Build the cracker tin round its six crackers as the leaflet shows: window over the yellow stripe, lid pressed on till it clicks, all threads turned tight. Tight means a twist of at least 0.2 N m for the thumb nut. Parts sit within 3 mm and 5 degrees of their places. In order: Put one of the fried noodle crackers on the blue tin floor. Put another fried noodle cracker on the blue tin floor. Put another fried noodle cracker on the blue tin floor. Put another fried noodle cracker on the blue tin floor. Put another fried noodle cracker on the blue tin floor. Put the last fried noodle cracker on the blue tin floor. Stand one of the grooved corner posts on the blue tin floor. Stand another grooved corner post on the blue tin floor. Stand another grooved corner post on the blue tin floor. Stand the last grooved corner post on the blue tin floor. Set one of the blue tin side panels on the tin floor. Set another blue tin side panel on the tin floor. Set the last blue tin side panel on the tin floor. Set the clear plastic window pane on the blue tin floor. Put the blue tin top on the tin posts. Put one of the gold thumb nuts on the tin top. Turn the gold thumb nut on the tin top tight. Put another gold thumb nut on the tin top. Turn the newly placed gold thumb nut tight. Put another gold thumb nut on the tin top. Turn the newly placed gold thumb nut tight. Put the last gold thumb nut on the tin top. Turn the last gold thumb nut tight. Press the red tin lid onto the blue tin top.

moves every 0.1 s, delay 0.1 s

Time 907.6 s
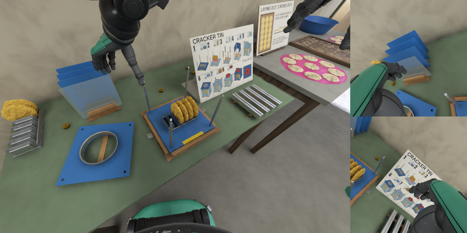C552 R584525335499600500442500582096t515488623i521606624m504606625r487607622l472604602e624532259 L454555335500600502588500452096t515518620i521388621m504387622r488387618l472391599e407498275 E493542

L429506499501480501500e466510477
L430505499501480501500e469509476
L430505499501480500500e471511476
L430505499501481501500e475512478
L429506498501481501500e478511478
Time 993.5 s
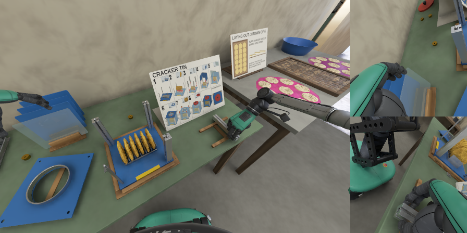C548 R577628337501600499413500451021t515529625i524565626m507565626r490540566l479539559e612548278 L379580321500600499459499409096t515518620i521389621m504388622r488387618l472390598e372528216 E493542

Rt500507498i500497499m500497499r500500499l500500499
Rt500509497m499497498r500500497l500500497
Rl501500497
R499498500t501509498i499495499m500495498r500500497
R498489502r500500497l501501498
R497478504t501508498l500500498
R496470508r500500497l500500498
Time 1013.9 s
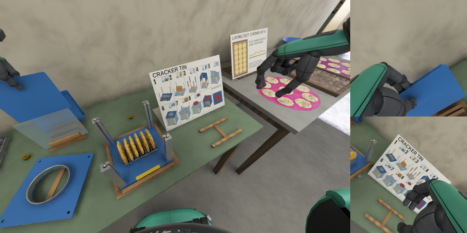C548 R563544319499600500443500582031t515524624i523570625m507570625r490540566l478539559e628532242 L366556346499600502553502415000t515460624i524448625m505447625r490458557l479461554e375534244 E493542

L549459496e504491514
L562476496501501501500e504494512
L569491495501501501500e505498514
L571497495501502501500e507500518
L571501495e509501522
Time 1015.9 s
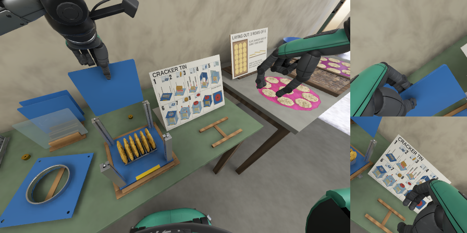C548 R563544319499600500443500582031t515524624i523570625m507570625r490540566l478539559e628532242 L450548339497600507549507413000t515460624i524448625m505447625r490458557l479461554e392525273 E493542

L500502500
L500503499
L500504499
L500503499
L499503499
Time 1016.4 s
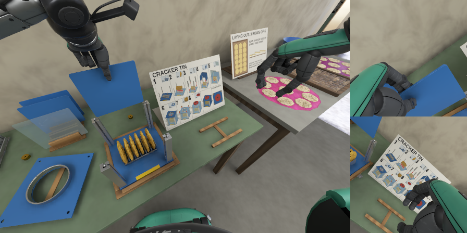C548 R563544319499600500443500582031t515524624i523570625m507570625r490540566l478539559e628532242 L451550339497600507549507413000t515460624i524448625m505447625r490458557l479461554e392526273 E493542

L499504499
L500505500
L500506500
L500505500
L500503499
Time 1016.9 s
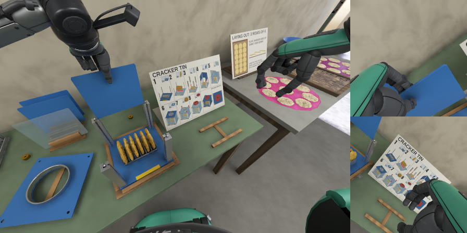C548 R563544319499600500443500582031t515524624i523570625m507570625r490540566l478539559e628532242 L450552339497600507549507413000t515460624i524448625m505447625r490458557l479461554e391527273 E493542

hold
L500500500
hold
hold
L500508500
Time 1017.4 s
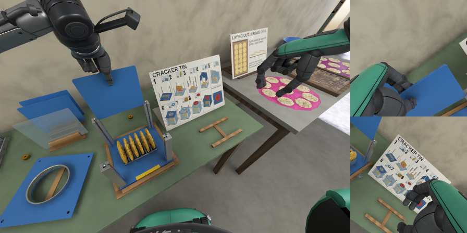C548 R563544319499600500443500582031t515524624i523570625m507570625r490540566l478539559e628532242 L450553339497600507549507413000t515460624i524448625m505447625r490458557l479461554e391527273 E493542

L500518500
L500530500
L500538500
L500544500e496515495
L500547499e497515495
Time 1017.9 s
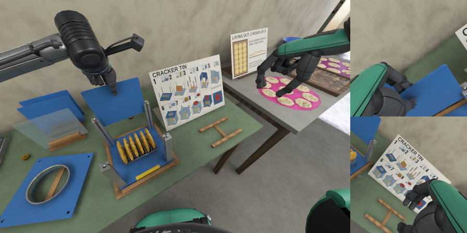C548 R563544319499600500443500582031t515524624i523570625m507570625r490540566l478539559e628532242 L450571339497600507549507413000t515460624i524448625m505447625r490458557l479461554e390534271 E493542

L499547499e498516496
L500546499e499517497
L500540500e500515498
L500532500
L500523499
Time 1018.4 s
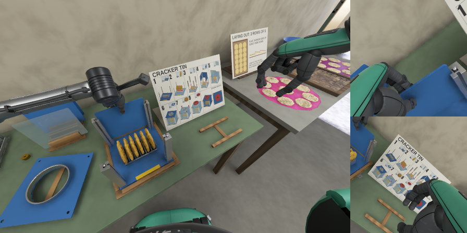C548 R563544319499600500443499582031t515524624i523570625m507570625r490540566l478539559e628532242 L451589339497600507549507413000t515460624i524448625m505447625r490458557l479461554e390541270 E493542

L500516499
L500508500
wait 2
Lt502485494i498508497m500507496l500501500
Lt500495498i499503499m500503499l500501500
Lt500501500i500499500m500499500l500499500
Lt500501500i500499500m500499500l500499500
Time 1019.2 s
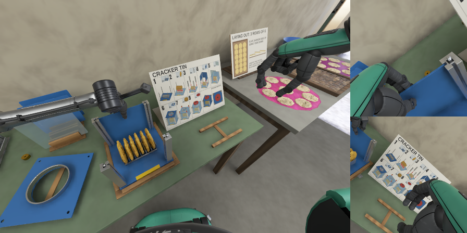C548 R563544319499600500443500582031t515524624i523570625m507570625r490540566l478539559e628532242 L450594339498600507549507413000t515462624i524446626m505446625r490458556l478461554e390543269 E493542

Lt500501500i500498500m500498500
Lt500502500i500498500m500498500l501500500
Lt500506500i500493500m500494500r500501502l501500501
Lt500508500i500492500m500492500r500503503l501500502
Lt500505500r500501506
Lm501496500r500501504l500500502
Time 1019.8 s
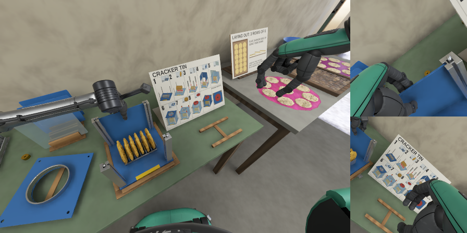C548 R563544319499600500443500582031t515524624i523570625m507570625r490540566l478539559e628532242 L450594339498600507549507413015t515468624i524439626m505439625r490460559l479461555e390543269 E493542

L500498500r500500503
L500486500r500500502l500500502
L500473500r500500502
L498460501r500500502l501500502
L491458501r500500502e495482497
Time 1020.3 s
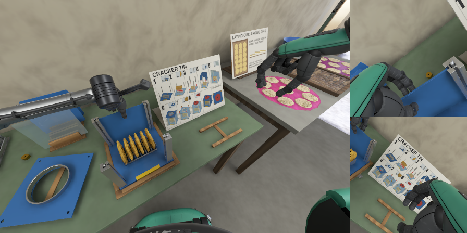C548 R563544319499600500443500582031t515524624i523570625m507570625r490540566l478539559e628532242 L450587339498600507549507413018t515469624i524437626m506437625r490460563l478461558e389540270 E493542

L472467505r500500502l501500501e488483486
L451481508499499500500e480488473
L437492511r500500501e477494466
L433496511499499499500e480496466
L433498511499499499500e484497469
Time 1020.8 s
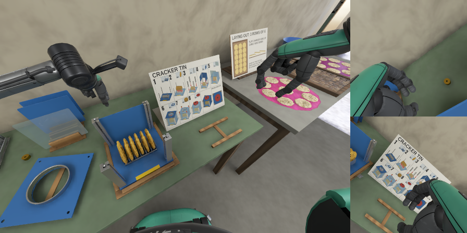C548 R563544319499600500443499582031t515524624i523570625m507570625r490540566l478539559e628532242 L430575343497600506549506413018t515469624i524437626m506437625r490460566l479461559e380535257 E493542

L434497512e488496473
L434499511499499500500
L434499511499499500500
L434499511
L434498512500499500500
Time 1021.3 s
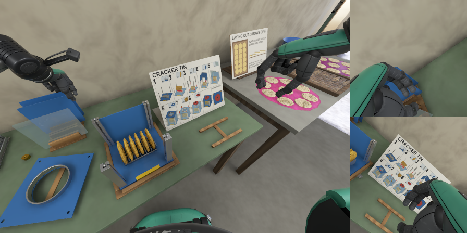C548 R563544319499600500443499582031t515524624i523570625m507570625r490540566l478539559e628532242 L394575350498600503551503414018t515469624i524437626m506437625r490460566l479461559e376534247 E493542

L433498511499499500500
L435499511499499499500
L440507510e502500507
L448516510500499500500e503501508
L466523506
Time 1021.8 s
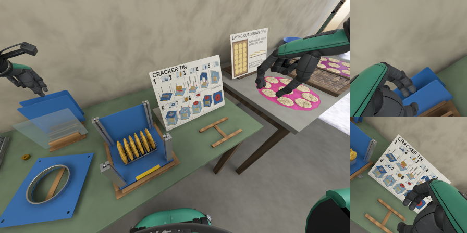C548 R563544319499600500443499582031t515524624i523570625m507570625r490540566l478539559e628532242 L363578355500600501552501415018t515469624i524437626m506436625r490460566l479461559e376534248 E493542

L485525503
L498517501
hold
hold
hold
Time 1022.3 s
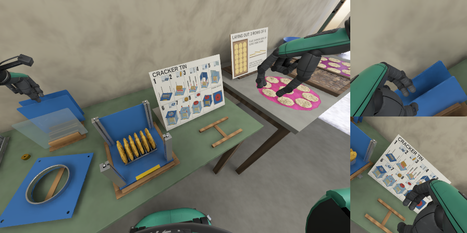C548 R563544319499600500443499582031t515524624i523570625m507570625r490540566l478539559e628532242 L359584356499600501552501415018t515469624i524437626m506436625r490460566l479461559e377535249 E493542

hold
hold
L499508501499500500500
L499517502499500499500
L499524502499500499500
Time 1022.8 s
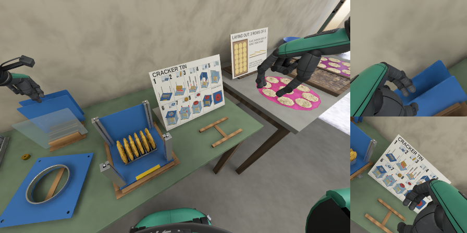C548 R563544319499600500443499582031t515524624i523570625m507570625r490540566l478539559e628532242 L359587356500600500552500415018t515469624i524437626m506436625r490460566l479461559e377536250 E493542

L499524501
L500522500
L500518500
L500511499
hold
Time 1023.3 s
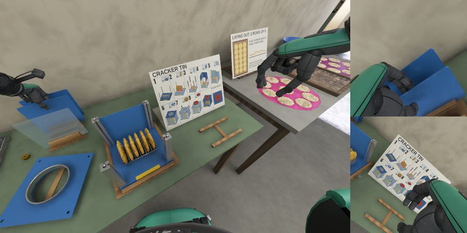C548 R563544319499600500443499582031t515524624i523570625m507570625r490540566l478539559e628532242 L359597357500600500552500415017t515469624i524437626m506437625r490460566l479461559e378539251 E493542

L500502500
Lm500500501
hold
Lt500496501i500506500m500504501
Lm500506500
Lt500496500i500506499m500506499
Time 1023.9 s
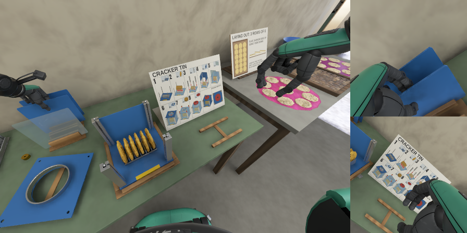C548 R563544319499600500443500582031t515524624i523570625m507570625r490540566l478539559e628532242 L359598356500600500552500415009t515466625i524442626m506442626r490460566l479461559e378539251 E493542

Lt500494500i500506500m500506500
Lt500494500i500505500m500506500
Lt500495500i500505500m500505500
Lm500502499
Lt501490496i499505498m499504497r500500499l500499500
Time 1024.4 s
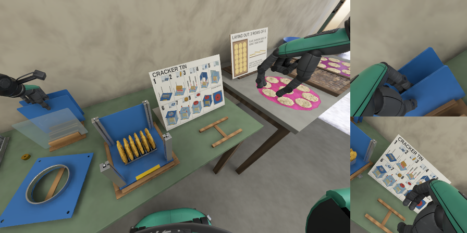C548 R563544319499600500443499582031t515524624i523570625m507570625r490540566l478539559e628532242 L359597357500600500552500415000t515462625i524447626m506447626r490460566l479461559e378539251 E493542

Lt502481492i498508496m499508495r500500497l500499498
Lt503476489i497511495m499511494
L500495500r500500497l501500497
L500487500t503478491r500500497l501499498
L499479501l501499498
L499475501r500500497l500500498
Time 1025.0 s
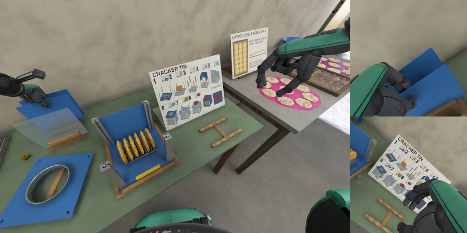C548 R563544319499600500443500582031t515524624i523570625m507570625r490540566l478539559e628532242 L359594357500600500552500415000t515460624i524448625m506447625r490460561l479460555e378538250 E493542

L500476501
L500480500r500499497l500500498
L500486500
hold
Lr500499498l500499498
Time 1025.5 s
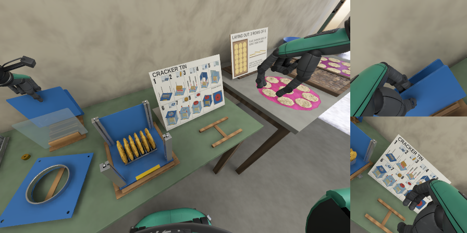C548 R563544319499600500443500582031t515524624i523570625m507570625r490540566l478539559e628532242 L358586357500600500552500415000t515460624i524448625m507447625r490459558l479460553e378536251 E493542

hold
hold
Ll501501502
Lr499499500
hold
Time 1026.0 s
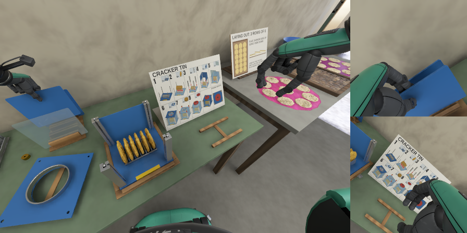C548 R563544319499600500443500582031t515524624i523570625m507570625r490540566l478539559e628532242 L358585357500600500552500415000t515460624i524448625m507447625r490458557l479460553e378536251 E493542

Ll501502501
hold
Ll501502501
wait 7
L501488499
L501475500e500491501
L501461500e500487502
L503455499500501500500e500486502
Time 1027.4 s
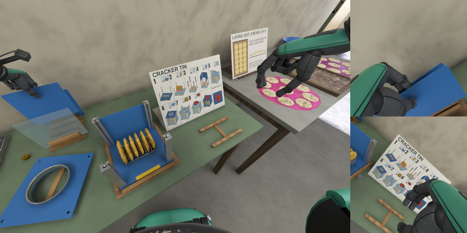C548 R563544319499600500443500582031t515524624i523570625m507570625r490540566l478539559e628532242 L358575357500600500552500415000t515460624i524448625m507447625r490458557l479462554e378534251 E493542

L511448497499504500500
L521444496500508500500
L537450493500514500500
L550462489500518500500
L560475487501522500500
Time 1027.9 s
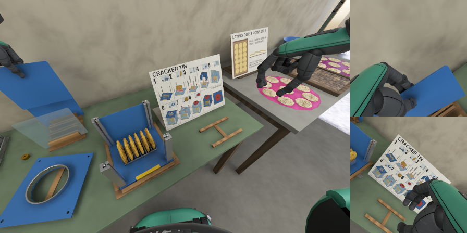C548 R563544319499600500443500582031t515524624i523570625m507570625r490540566l478539559e628532242 L372553354499600500537500407000t515460624i524448625m507447625r490458557l479462554e377528249 E493542

L564485486501523499500
L566490486500524499500e498498493
L566491486500524499500e499497496
L567491487501525499500e500497500
L567492486501525499500e502499506
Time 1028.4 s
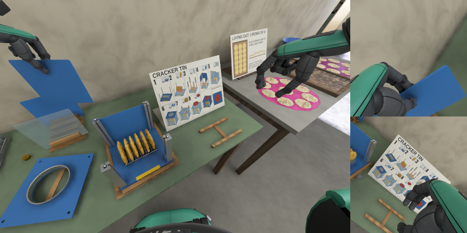C548 R563545319499600500443500582031t515524624i523570625m507570625r490540566l478539559e628532242 L404548347500600502498502400000t515460624i524448625m507447625r490458557l479462554e376528246 E493542

L567491487501524499500e503500509
L567490487500524499500e505496513
L567491486500524499500e507499518
L567490486501525499500e509498521
L567492486501524498500e512498525
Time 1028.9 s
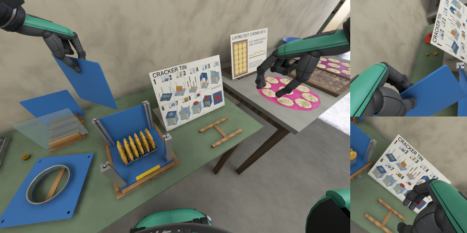C548 R563544319499600500443500582031t515524624i523570625m507570625r490540566l478539559e628532242 L437543340502600503457503410000t515460624i524448625m507447625r490458557l479462554e379527254 E493542

L566490487501524498500e515496528
L567491486501524499500e517498530
L566490487501524499500e520496531
L563492487501523499500
L557496488501521499500
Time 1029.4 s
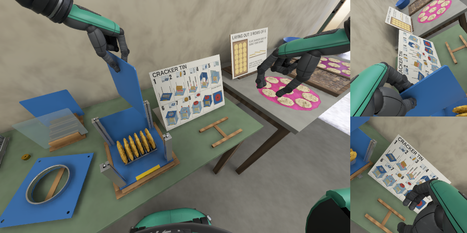C548 R563545319499600500443500582031t515524624i523570625m507570625r490540566l478539559e628532242 L473539332504600503422505438000t515460624i524448625m507447625r490458557l479462554e388525268 E493542

L544509490500516499500
L530520494500511499500
L514525497
L505521498501502500500
L500512499
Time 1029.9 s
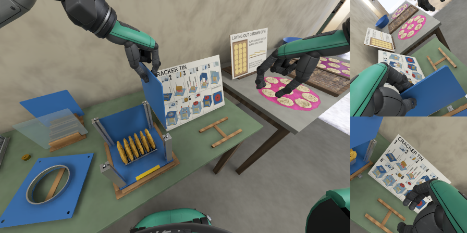C548 R563545319499600500443500582031t515524624i523570625m507570625r490540566l478539559e628532242 L484548330505600503414506449000t515460624i524448625m507447625r490458557l479462554e393529274 E493542

hold
hold
hold
L500501500
L499503500
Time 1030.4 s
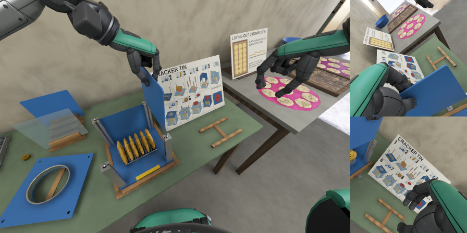C548 R563545319499600500443500582031t515524624i523570625m507570625r490540566l478539559e628532242 L484548330505600503414506449000t515460624i524448625m507447625r490458557l479462554e393530274 E493542

L499504499
L499503499
L500503500
L500503500
L500504500
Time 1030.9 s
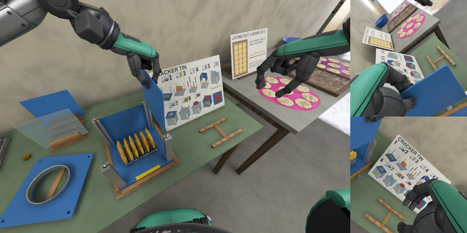C548 R563545319499600500443500582031t515524624i523570625m507570625r490540566l478539559e628532242 L484551330505600503414506449000t515460624i524448625m507447625r490458557l479462554e392531274 E493542

L500505500e499499499
L500506500e498499498
L500506499
hold
hold
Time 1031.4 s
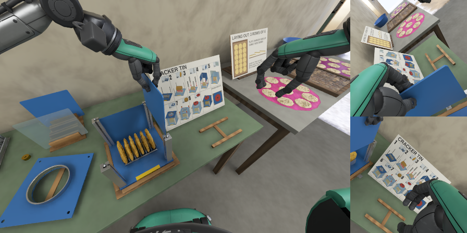C548 R563544319499600500443500582031t515524624i523570625m507570625r490540566l478539559e628532242 L484554330505600503414506449000t515460624i524448625m507447625r490458557l479462554e392531273 E493542

hold
L500511500
L501524500
L500540500
L500549500
L499556500
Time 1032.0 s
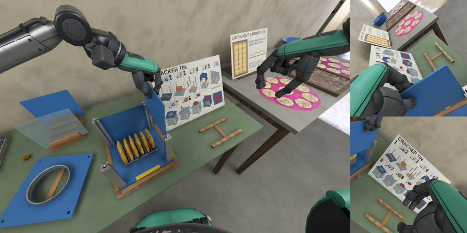C548 R563545319499600500443500582031t515524624i523570625m507570625r490540566l478539559e628532242 L484568330505600503414506449000t515460624i524448625m507447625r490458557l479462554e390537271 E493542

L500556499e496518493
L500552500
L500545499
L500533500
L499522499
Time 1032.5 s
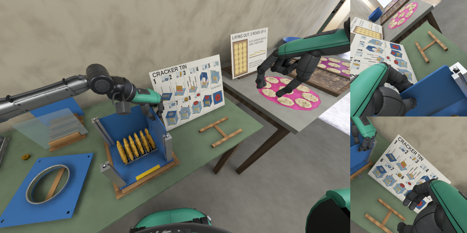C548 R563544319499600500443499582031t515524624i523570625m507570625r490540566l478539559e628532242 L484590329506600503414506449000t515460624i524448625m507447625r490458557l479462554e390545269 E493542

L500510500
hold
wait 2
Lt502483494i498508497m499508496
Lt501494498i499503499m500503499
Lt500501500i500499500m500499500
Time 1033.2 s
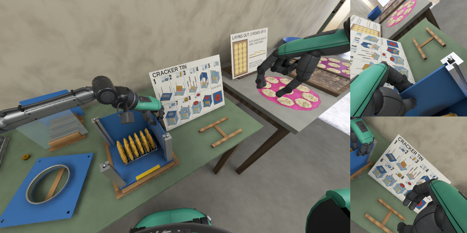C548 R563544319499600500443500582031t515524624i523570625m507570625r490540566l478539559e628532242 L484594329506600503414506449000t515461624i525448625m506447625r490458557l479462554e390546269 E493542

Lt500501500i500499500m500499500
Lt500501500i500498500m500498500
Lt500502500i500497500m500498500
Lt500505500i500493500m500494500r500501501l500500501
Lt500508500i499491500m500492500r500501504l500500502
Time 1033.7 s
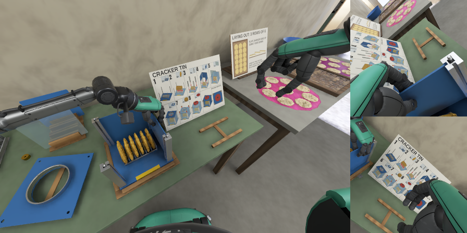C548 R563544319499600500443500582031t515524624i523570625m507570625r490540566l478539559e628532242 L484594329506600503414506449009t515465625i525442625m507442625r490458557l479462554e390546269 E493542

Lt500506500i499493500l500499504
L500500500t500503500
Lr500502504l500499503
hold
L500497499r500501503
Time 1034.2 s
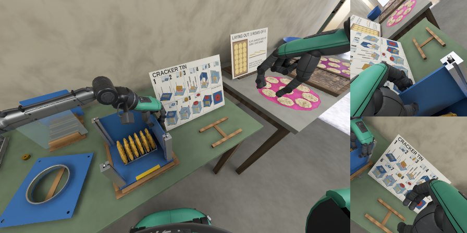C548 R563544319499600500443499582031t515524624i523570625m507570625r490540566l478539559e628532242 L484594329506600503414506449018t515470625i524436625m507437625r490460563l478461559e390546269 E493542

L500486499r500500502
L499472500r500500502
L497460502500499500500r500499502
L491457503500497500500
L471467508499490500500
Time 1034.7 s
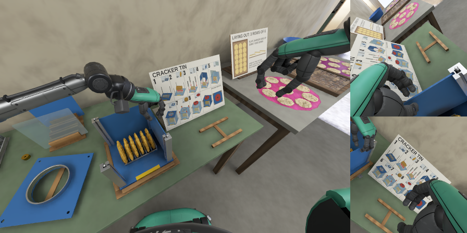C548 R563544319499600500443499582031t515524624i523570625m507570625r490540566l478539559e628532242 L481579330506600504416507447018t515470625i524436625m507437625r490460566l478461559e389542269 E493542

L451482513499483500500e480488475
L437493517499478500500e478489469
L434497517499477500500e480491468
L433499517499477500500
L434499518499478501500
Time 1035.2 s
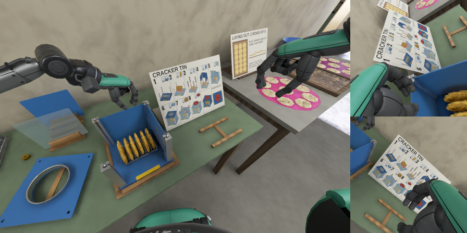C548 R563544319499600500443499582031t515524624i523570625m507570625r490540566l478539559e628532242 L450576339505600504441506419018t515470625i524436625m507437625r490460566l478461559e380537255 E493542

L434499518499478501500
L435499518499477501500
L434499517499477501500
L434498517500477501500
L434498517500477501500
